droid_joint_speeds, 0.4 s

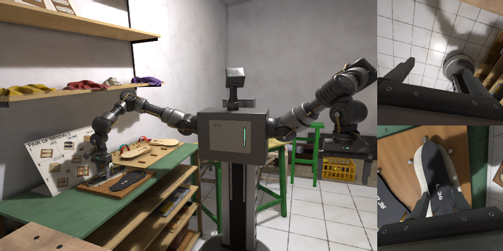R joints -15 116 -11 97 -58 20 -73, 364 -654 42, 2 -1 -100, -4 -100 1, 50. L joints -25 137 29 105 -72 38 134, 456 438 221, 0 0 -100, 0 -100 0, 110. Torso joints 643. Base. Camera 1273 282 568, -89 -40 -22, -40 92 -5

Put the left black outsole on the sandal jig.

[-0.06, -0.04, 0.02, 0.00, 0.04, -0.05, 0.01, 0.18, -0.01, 0.01, 0.00, -0.01, 0.00, 0.00, 0.00, 0.00, 0.000, 0.000, 0.000, 0.000]
